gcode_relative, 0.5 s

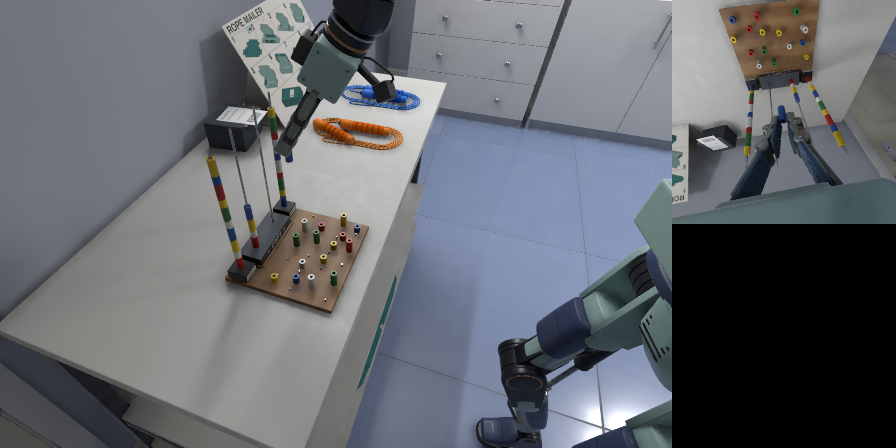R 624 -170 1035, 50 -4 -86, 9 100 1, 12. Camera 482 362 1379, 9 -71 -70, -99 -11 -1

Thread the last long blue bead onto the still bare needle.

G91 G1 X30.9 Y-23.9 Z77.8 A0.1 B0.0 C-7.1 S9.4
